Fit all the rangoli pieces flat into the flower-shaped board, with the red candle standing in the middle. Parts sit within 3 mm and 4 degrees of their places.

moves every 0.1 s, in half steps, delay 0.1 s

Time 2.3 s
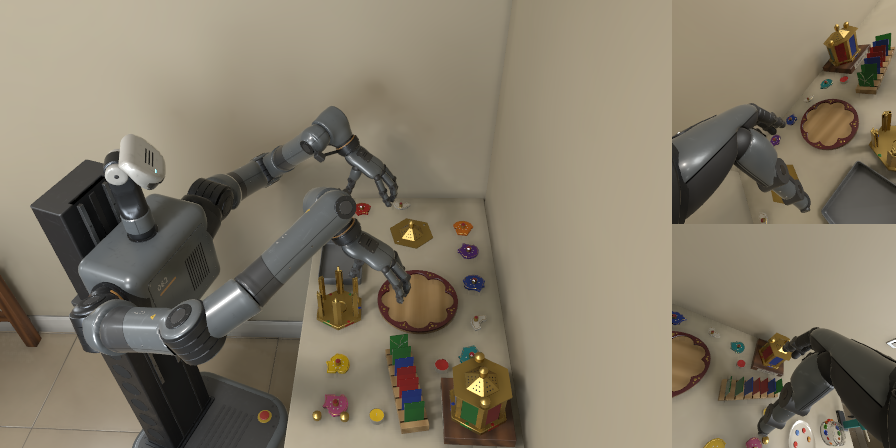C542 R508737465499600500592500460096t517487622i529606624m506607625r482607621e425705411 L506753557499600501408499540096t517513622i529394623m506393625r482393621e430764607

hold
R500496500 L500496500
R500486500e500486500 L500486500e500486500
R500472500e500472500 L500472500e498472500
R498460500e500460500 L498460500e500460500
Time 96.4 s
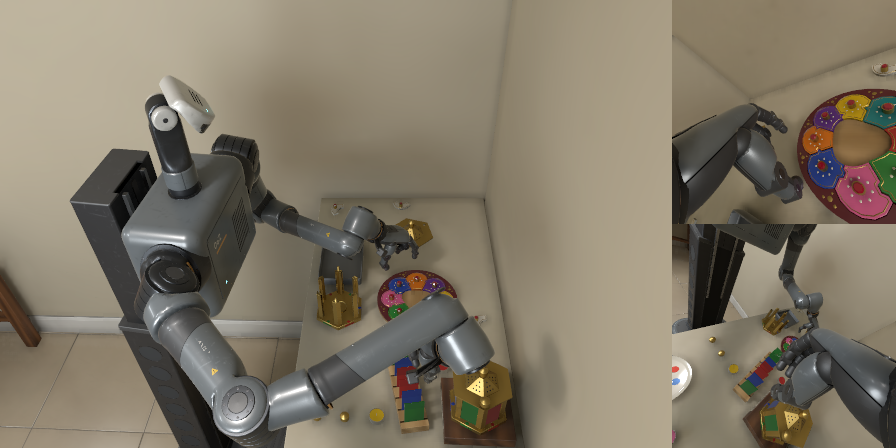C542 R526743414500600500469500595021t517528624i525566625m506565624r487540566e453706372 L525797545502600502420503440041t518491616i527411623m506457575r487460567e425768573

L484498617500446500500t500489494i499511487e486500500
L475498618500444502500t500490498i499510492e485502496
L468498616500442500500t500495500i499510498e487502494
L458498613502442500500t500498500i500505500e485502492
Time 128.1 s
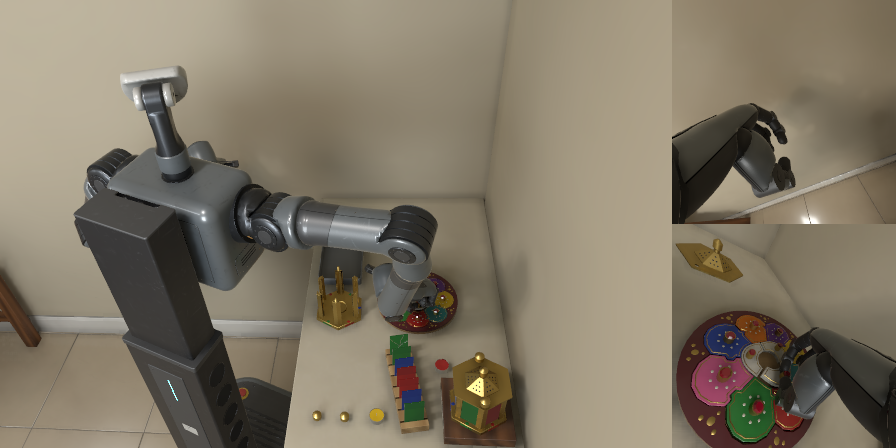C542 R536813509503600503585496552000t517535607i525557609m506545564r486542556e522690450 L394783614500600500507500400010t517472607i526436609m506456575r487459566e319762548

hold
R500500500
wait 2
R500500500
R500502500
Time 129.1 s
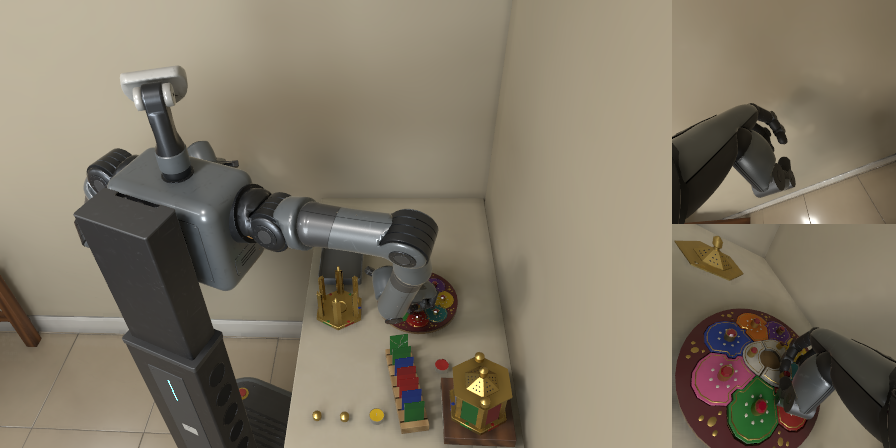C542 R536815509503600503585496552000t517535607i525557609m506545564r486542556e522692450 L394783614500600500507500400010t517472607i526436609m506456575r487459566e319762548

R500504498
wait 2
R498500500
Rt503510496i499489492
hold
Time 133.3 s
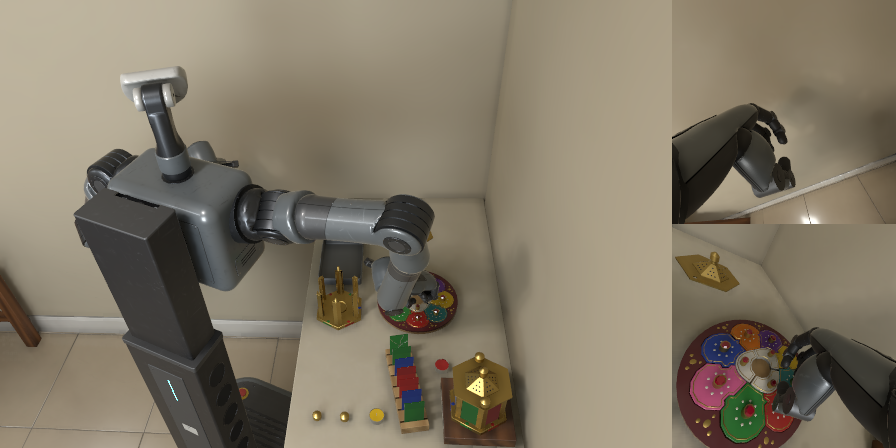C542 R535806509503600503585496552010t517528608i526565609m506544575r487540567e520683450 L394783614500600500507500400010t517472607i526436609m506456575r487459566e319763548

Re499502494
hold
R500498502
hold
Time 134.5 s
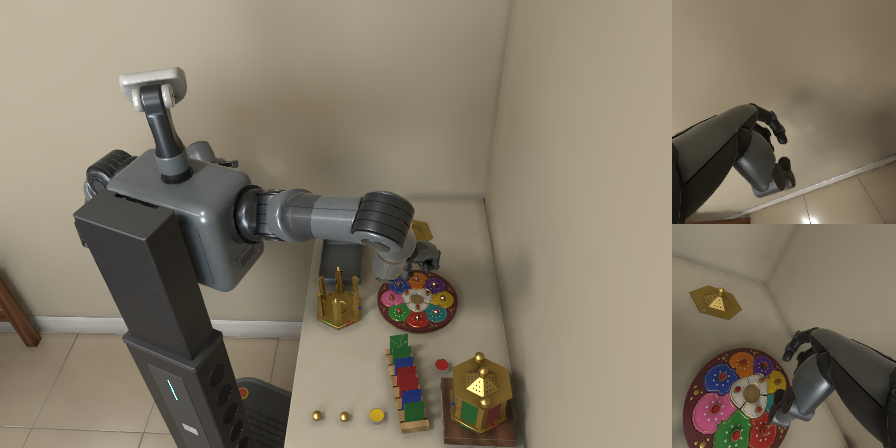C542 R537783525500600500577499563028t517516608i527577609m506544575r487540567e511673443 L394783614500600500507500400010t517472607i526436609m506456575r487459566e319763549

R511476597500476502500
R510488580500480500500
R507494562500486498500
R503496533500492498500
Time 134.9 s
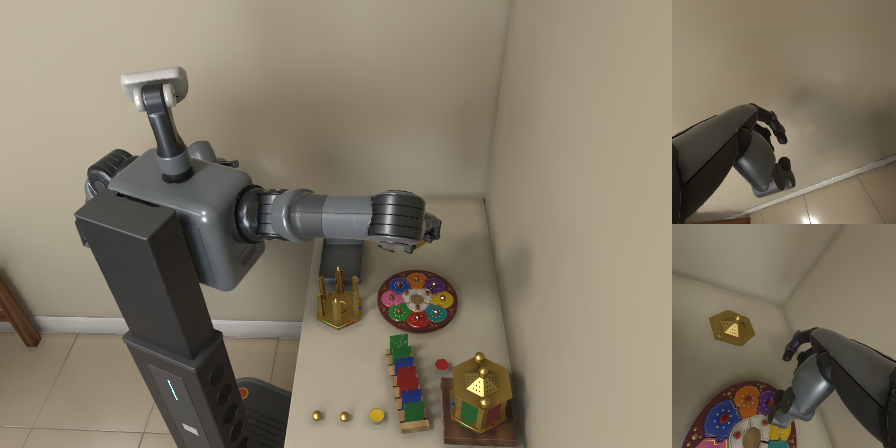C542 R539780540500600500569500572028t517516608i527577609m506544575r487540567e518678449 L394783614500600500507500400010t517472607i526436609m506456575r487459566e319763548

R500498510
hold
hold
hold
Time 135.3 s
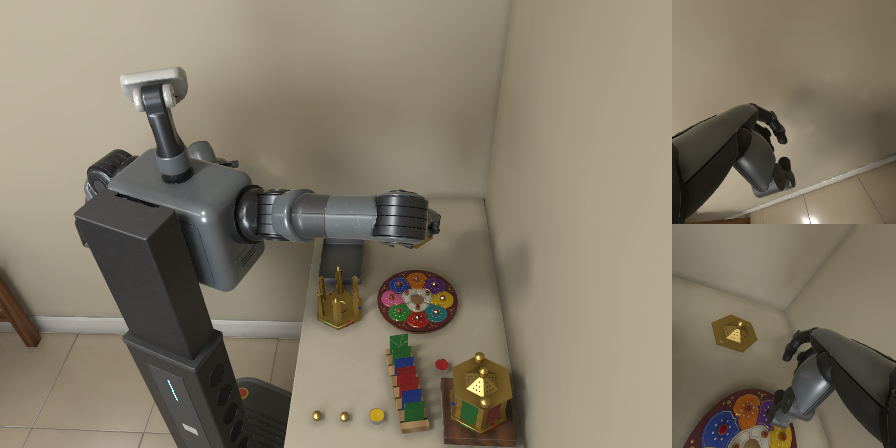C542 R539780541500600500568500573028t517516608i527577609m506544575r487540567e518679450 L394783614500600500507500400010t517472607i526436609m506456575r487459566e319763548

hold
B500500497
B500500487
B500500471
R503500496 L502500498 B500500455
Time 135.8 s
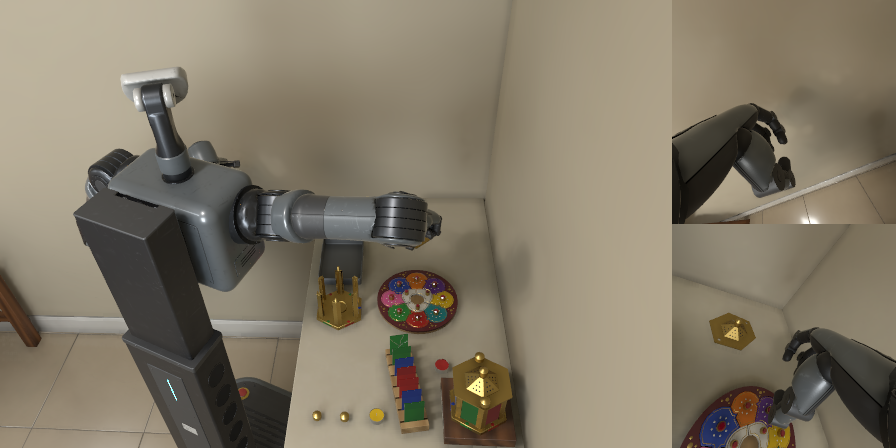C542 R541780536500600500571500571028t517516608i527577609m506544575r487540567e517679446 L398783614500600500503500400010t517472607i526436609m506456575r487459566e321763551

L504498499 B500500443
B500500436
R500500498 B500500430
L500500500 B500500426
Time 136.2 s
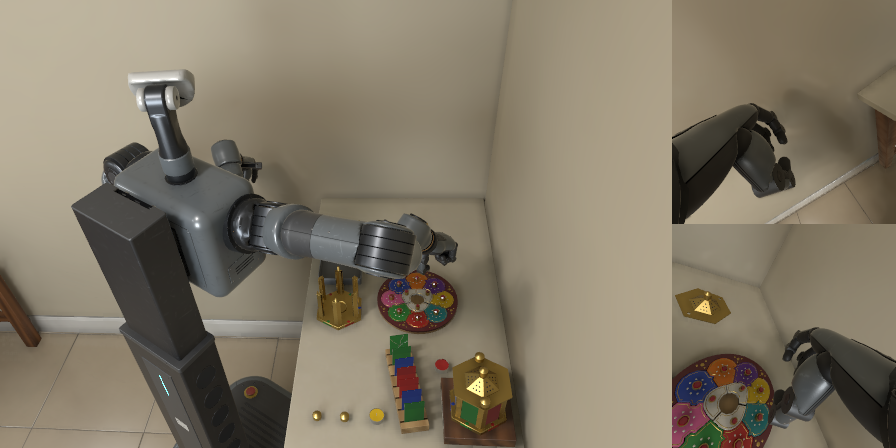C542 R547780509500600500582500557028t517516608i527577609m506544575r487540567e506679425 L422782612500600500485500401010t517472607i526436609m506456575r487459566e334763565

B500500425
B500500430
B500500437
B500500447
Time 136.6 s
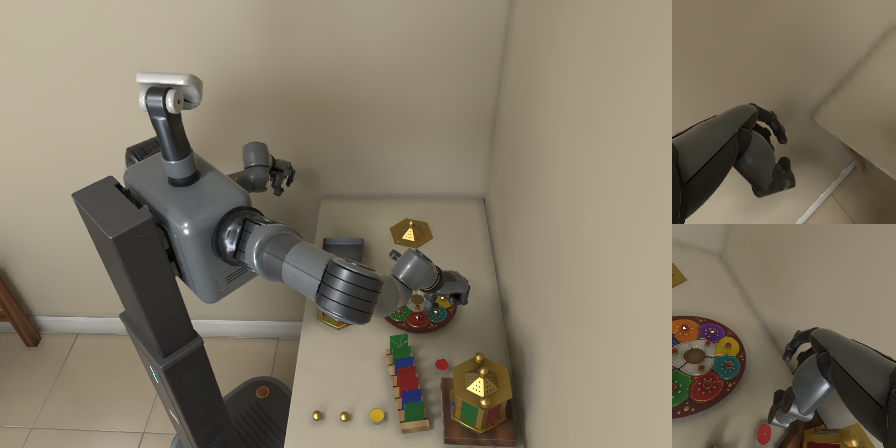C542 R548780476500600500593500538028t517516608i527577609m506544575r487540567e490679403 L448782604500600500464500407010t517472607i526436609m506456575r487459566e352763577

B500500458
L498502502 B500500472
R499500504 B500500486
R499500506 L498500502
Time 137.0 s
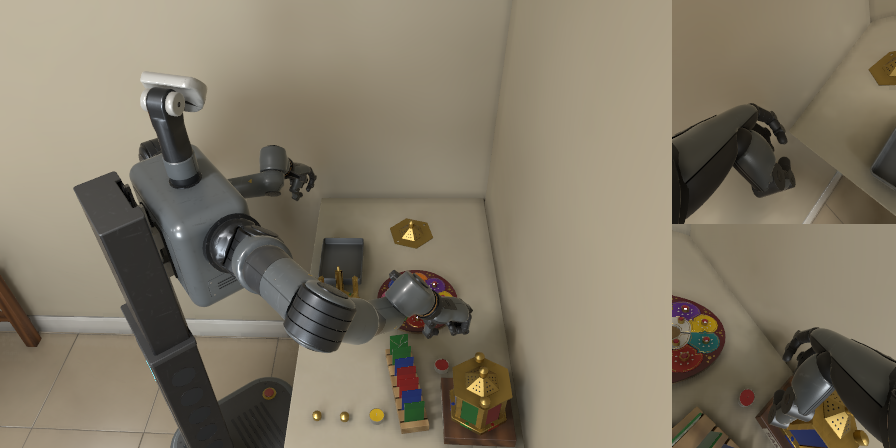C542 R546780463500600500596500529028t517516608i527577609m506544575r487540567e482679395 L458783599500600500456500410010t517472607i526436609m506456575r487459566e360763581

hold
L498500502
hold
R500500498
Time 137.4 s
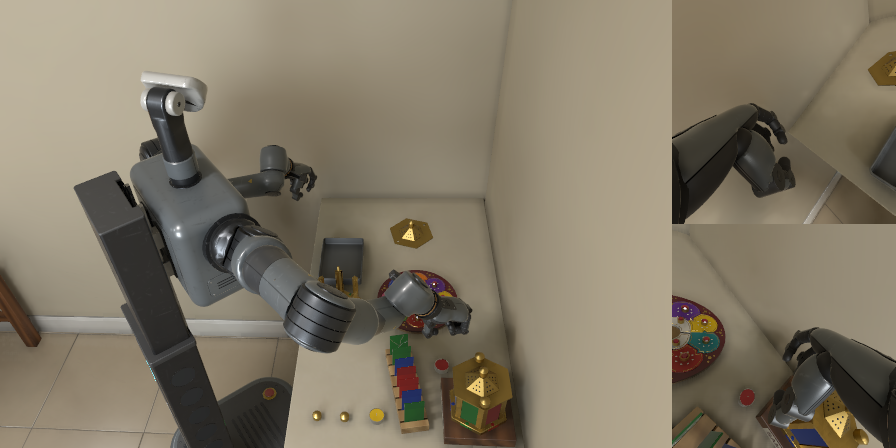C542 R546780464500600500596500529028t517516608i527577609m506544575r487540567e482679395 L458783599500600500456500410010t517472607i526436609m506456575r487459566e360763581

hold
hold
R498510498500486500500
R498526498500474500500
R499556496500474500500
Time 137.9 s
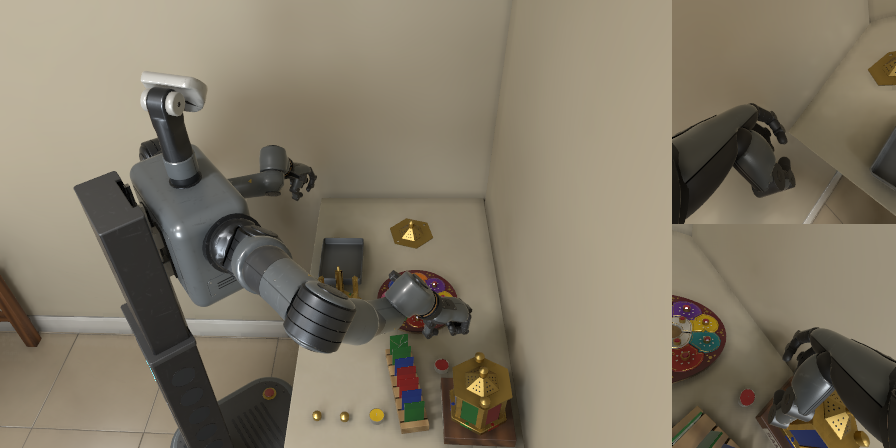C542 R546783463500600500592500538028t517516608i527577609m506544575r487540567e483679395 L457783599500600500456500410010t517472607i526436609m506456575r487459566e360763581

R499584496500480500500
R496598497500486502500
R496596499500492502500
R498576500
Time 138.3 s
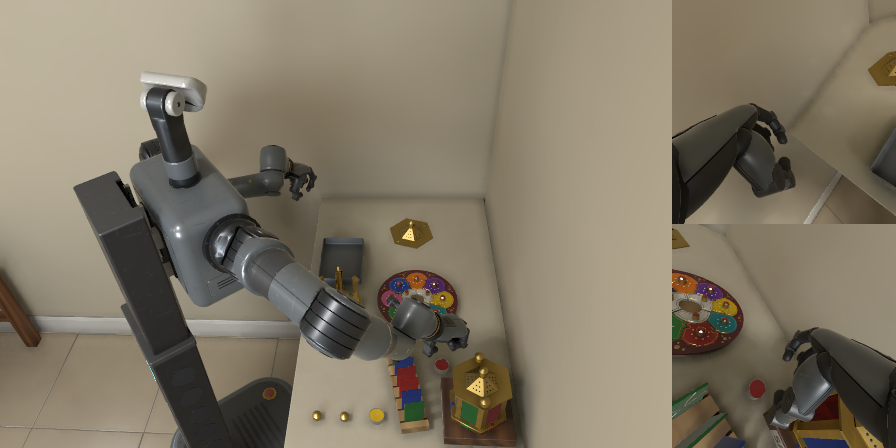C542 R546800462499600499588501548028t517516608i527577609m506544575r487540567e492690398 L458783599500600500456500410010t517472607i526436609m506456575r487459566e360763581

R498554500
R498528500
R498510500
hold
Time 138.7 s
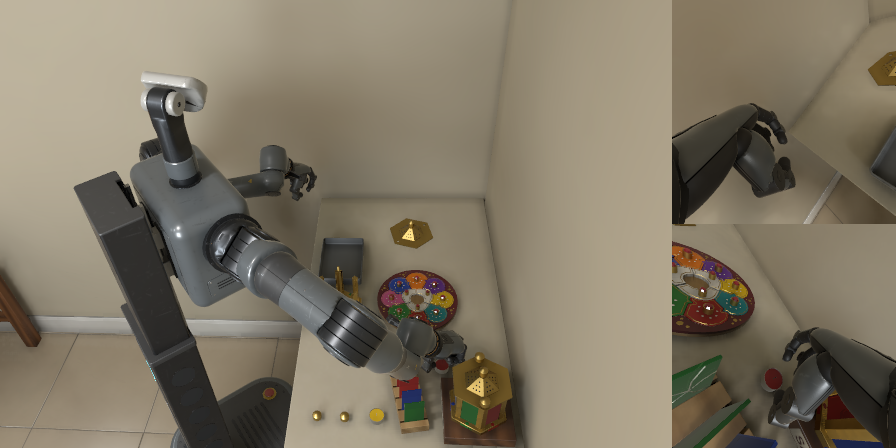C542 R545810462500600500587501549028t517516608i527577609m506544575r487540567e495695399 L458783599500600500456500410010t517472607i526436609m506456575r487459566e360763581

hold
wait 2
R502514502
R503528505
R504530503500498500500
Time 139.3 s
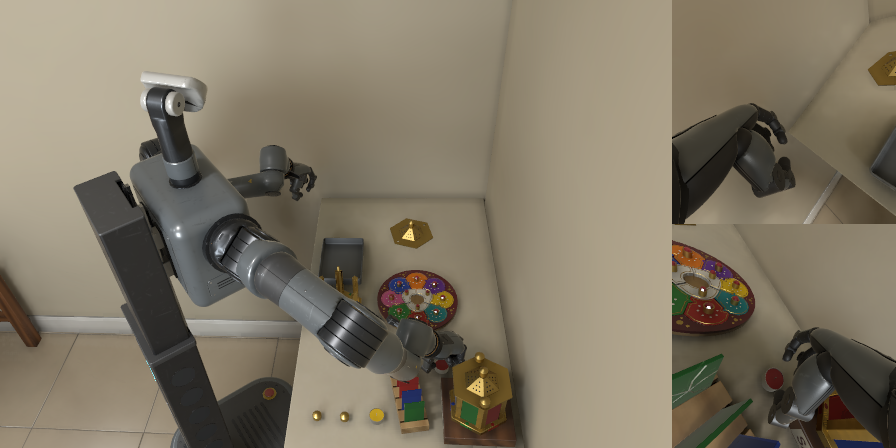C542 R545813463499600500587501548028t517516608i527577609m506544575r487540567e496698400 L458783599500600500456500410010t517472607i526436609m506456575r487459566e360763581

R502524500t500501499i500498500
R498518500t501503499
R498512500t500501500
R500506502
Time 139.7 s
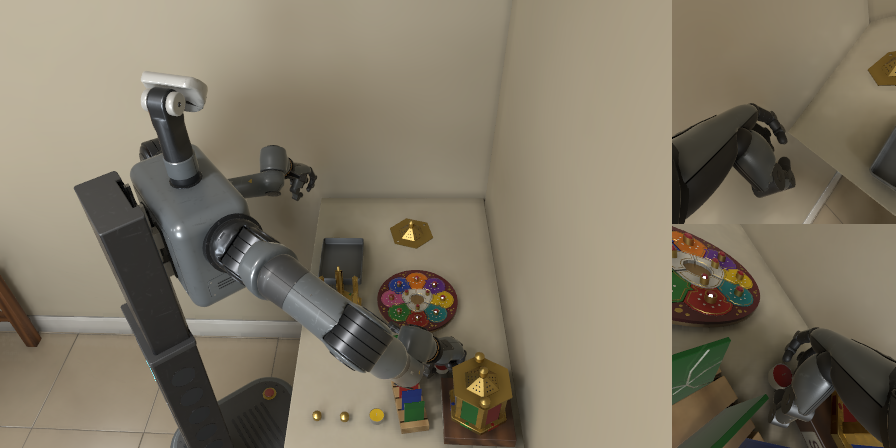C542 R546817463499600500587501549025t517518607i527575609m506544575r487540567e497701401 L458783599500600500456500410010t517472607i526436609m506456575r487459566e360763581

hold
hold
Rt500502500i500497500
Rt500505500i499495500
hold
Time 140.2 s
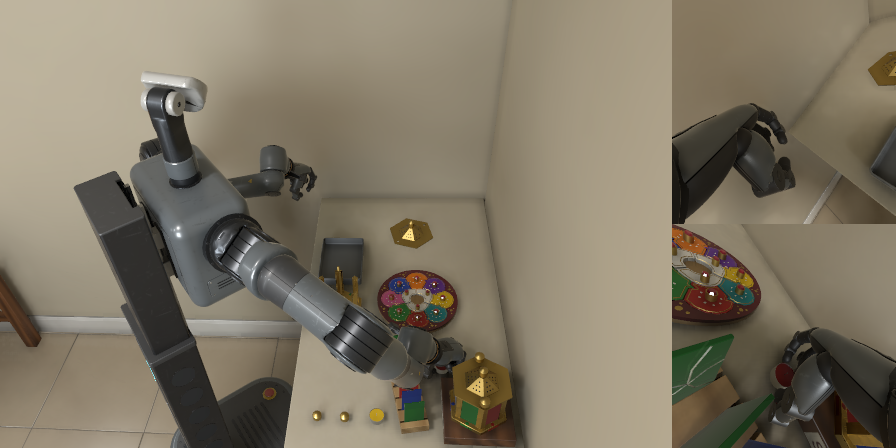C542 R546817463500600500587501549022t517519608i526572609m506544575r487540567e497701401 L458783599500600500456500410010t517472607i526436609m506456575r487459566e360763581

Ri499495500
Rt500502500i499495500
Rt500498500i500499500
Rt501502499i500498499m500500498r500500498
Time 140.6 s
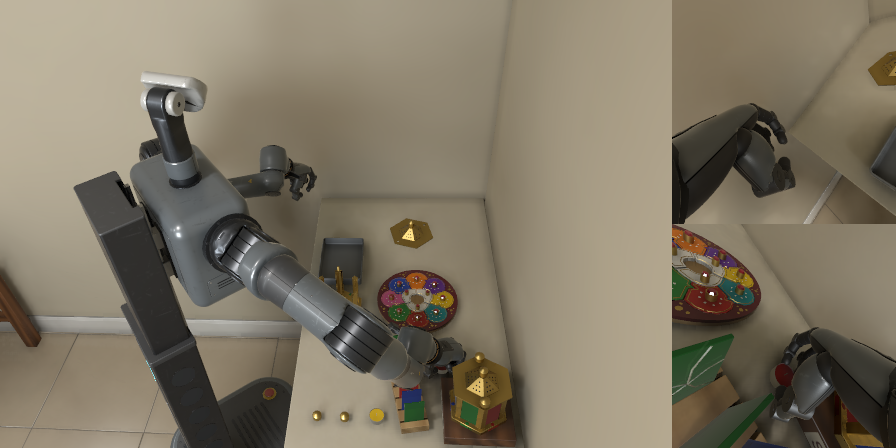C542 R546817463500600500587500549019t517521608i526568609m506544575r487540567e497701401 L458783599500600500456500410010t517472607i526436609m506456575r487459566e360763581

Rt501506498i500495497m500500497r500500497
Rt501507498m500500497r500500497
Rt500508498i499492497m500500497r500500497
Ri499492498m500500497r500500497
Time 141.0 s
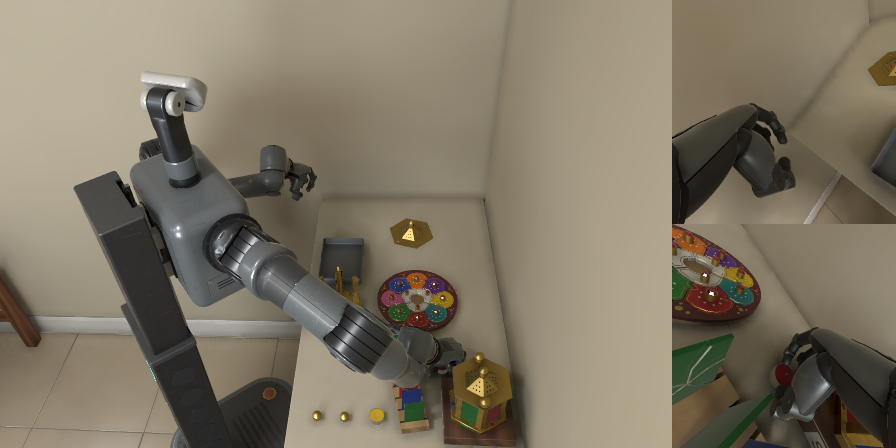C542 R546817463500600500587501549017t517523607i526568608m506544572r487540564e497701401 L458783599500600500456500410010t517472607i526436609m506456575r487459566e360763581

Rm500500497r500500497
Rm500500497r500500497
R500496500t502507498m500500497
R502474502502500502500m500500497r500501497
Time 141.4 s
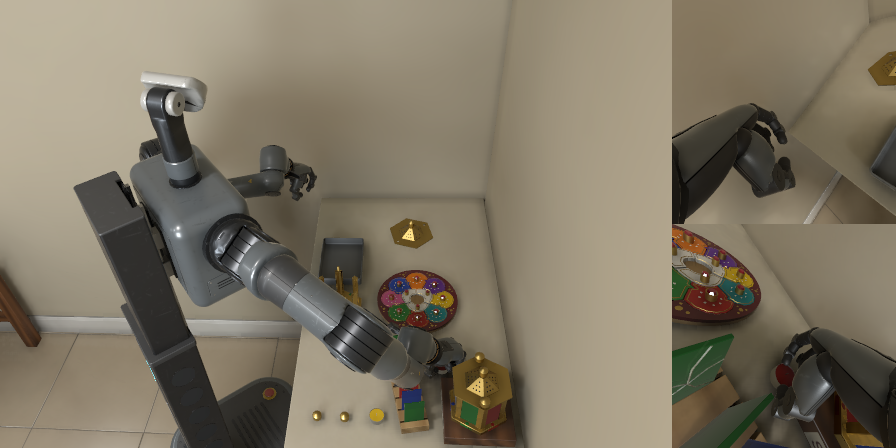C542 R546817463500600500587501549016t516523607i526568609m506544568r487541560e497701401 L458783599500600500456500410010t517472607i526436609m506456575r487459566e360763581

R509450509501500506500
R528442539503496507500m500500497
R546450570503490507500m500501498r500501499e530480531
R550464595501486508500e549494552
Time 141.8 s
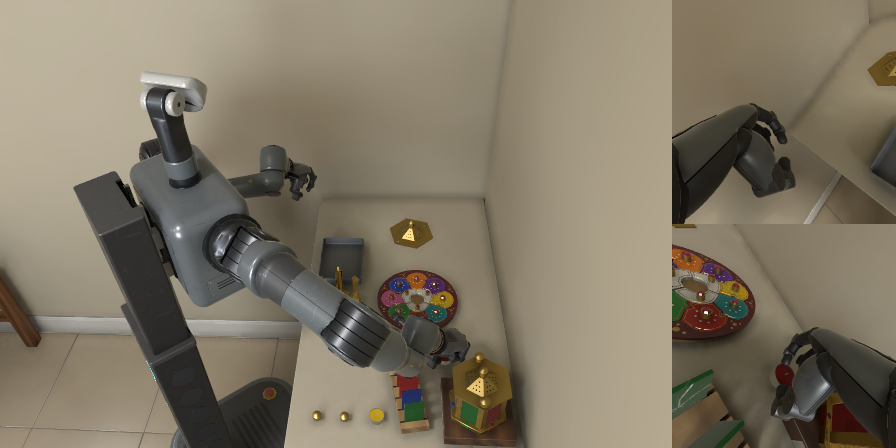C542 R551807471495600502585503552016t517524607i526568609m506544564r487542557e499695403 L457782599500600500456500410010t517472607i526436609m506456575r487459566e360763581

R543478610501484506500e555502563
R519492614501482506500
R496494617501482506500
R465496610499482506500
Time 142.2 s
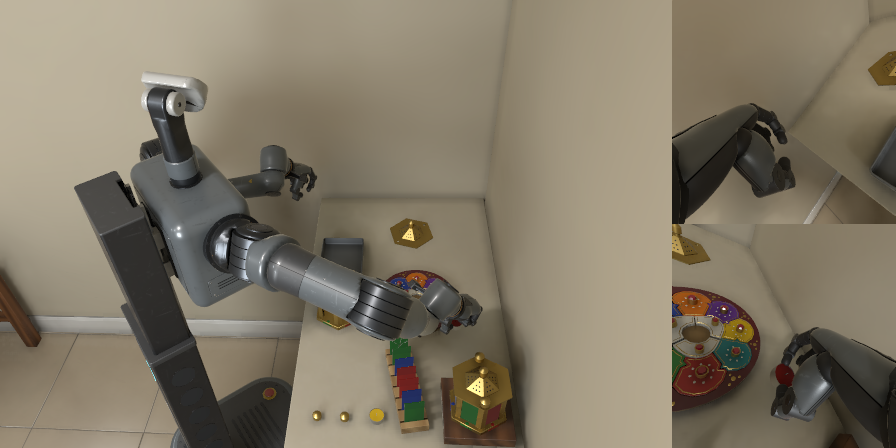C542 R556804492490599502578507562017t517524607i526568609m506545564r486542557e510696418 L458783599500600500456500410010t517472607i526436609m506456575r487459566e360763581

R439500602499482506500
R426506586501484506500e521510544
R422514569501486506500
R440526545
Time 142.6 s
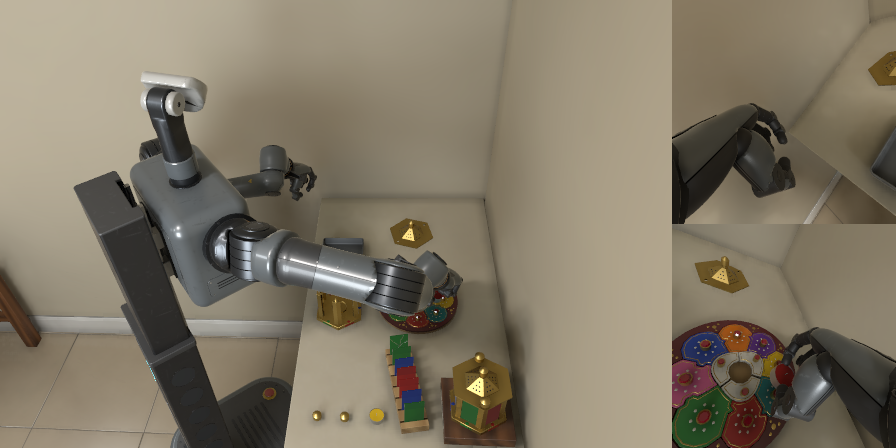C542 R541805514484599499568511572017t517524607i526568609m506545564r486542557e515698428 L458783599500600500456500410010t517472607i526436609m506456575r487459566e360763581

R466536523500496502500
R487524508502498500500
R496508501
hold
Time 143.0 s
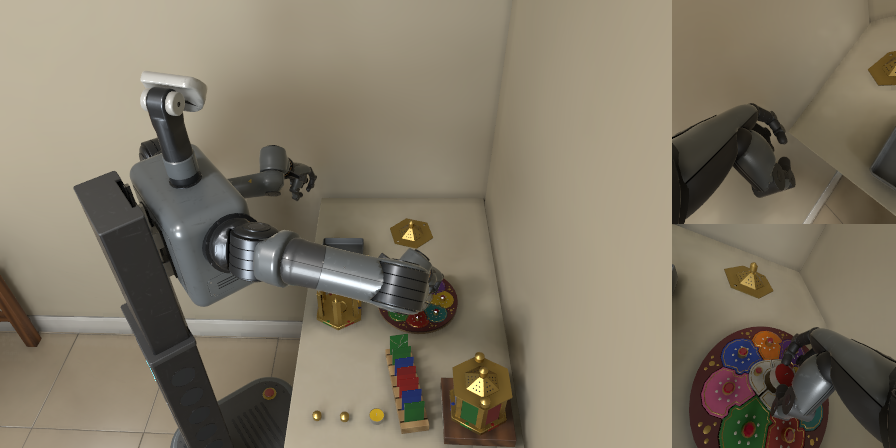C542 R536810517484599499567511573017t517524607i526568609m506545564r486542557e516704430 L458783599500600500456500410010t517472607i526436609m506456575r487459566e360763581

hold
R500506498
R500512498
R500514498
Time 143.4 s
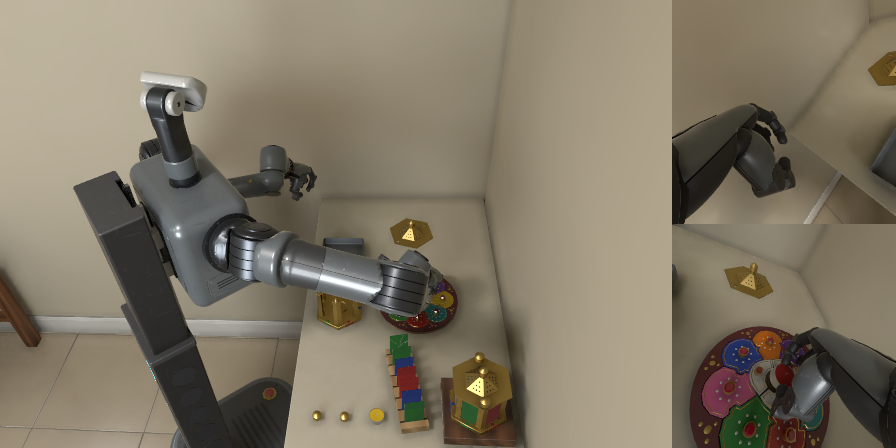C542 R536811517484599500567511573017t517524607i526568609m506545564r486542557e516705430 L458783599500600500456500410010t517472607i526436609m506456575r487459566e360763581

R500512500
R500510500
R500506500
R500504500
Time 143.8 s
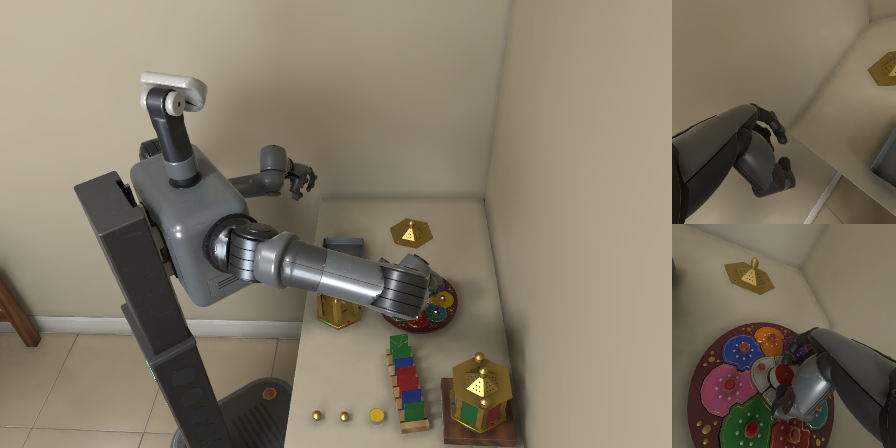C542 R536813517484599500567511573017t517524607i526568609m506545564r486542557e516706430 L458783599500600500456500410010t517472607i526436609m506456575r487459566e360763581

R500504500
R502502500
R504502501500500498500
R502502500500500490500
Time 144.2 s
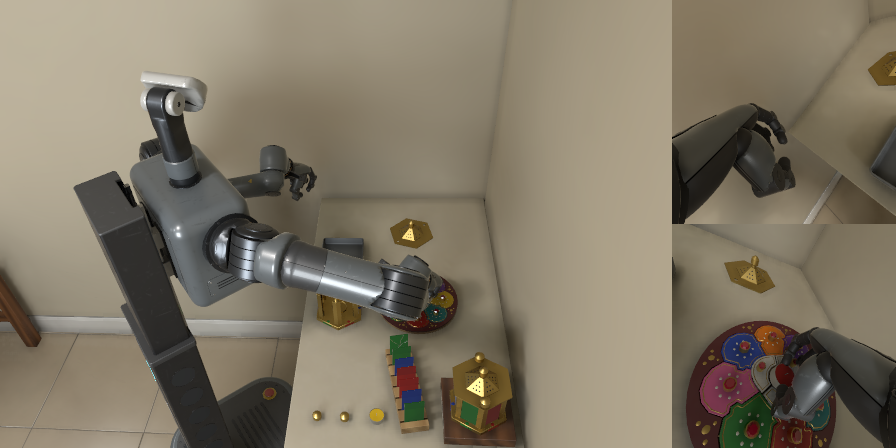C542 R536814517484599500567511573017t517524607i526568609m506545564r486542557e516707430 L458783599500600500456500410010t517472607i526436609m506456575r487459566e360763581

R498504500499500482500
R494504499501500480500
R494502499503500482500
R498500500502500488500
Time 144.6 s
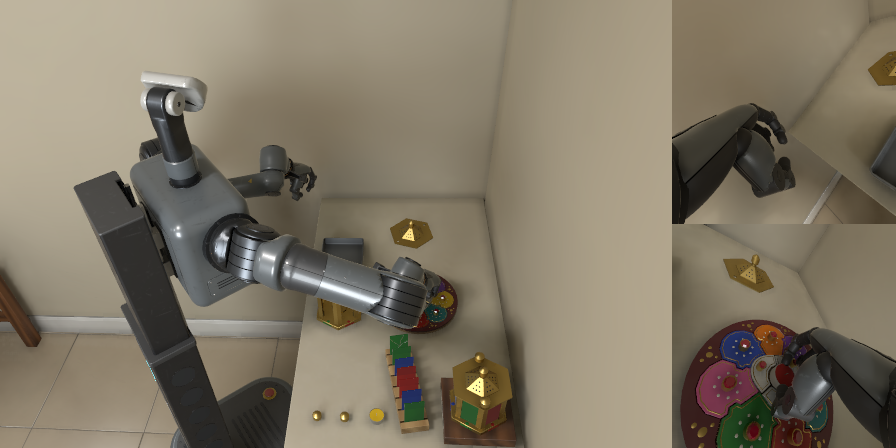C542 R536815517496600500568503574017t517524607i526568609m506545564r486542557e514712427 L458783599500600500456500410010t517472607i526436609m506456575r487459566e360763581

hold
hold
R498502500
R498504500t501504499i499493497
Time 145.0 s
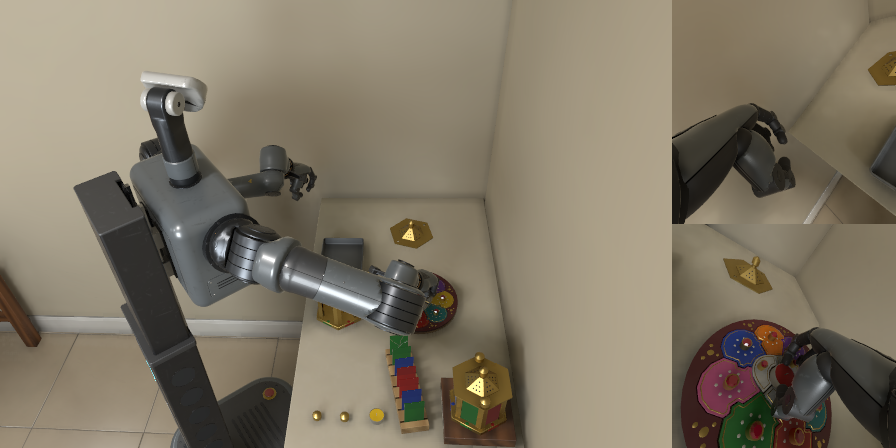C542 R536815517500600500568500574017t517524607i526568609m506545564r486542557e514713427 L458783599500600500456500410010t517472607i526436609m506456575r487459566e360763581

Rt501501500i500498499
Rt500499500i500501500
Rt500499500i500501500
Rt500498500i500502500
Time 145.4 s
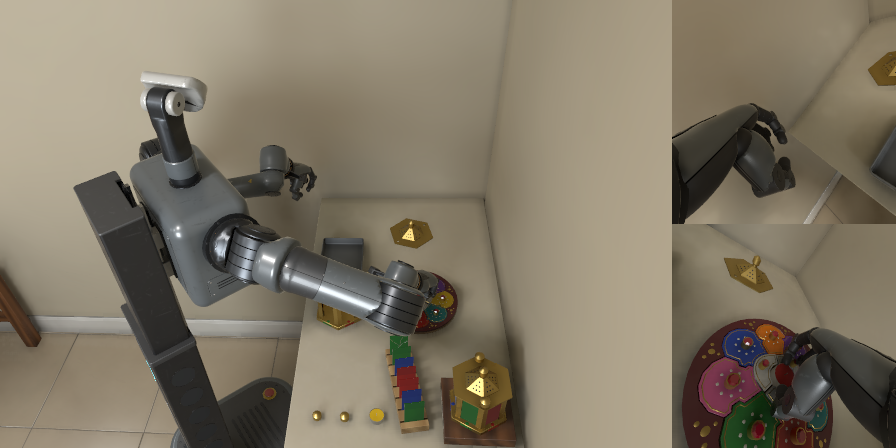C542 R536815517500600501568500574018t517523608i526570609m506545564r486542557e514713427 L458783599500600500456500410010t517472607i526436609m506456575r487459566e360763581

Rt500497500i500502500
hold
Rt500499500i500501500m500500502r500499502
Rm500499506r500499505
R500496500m500500506r500498506
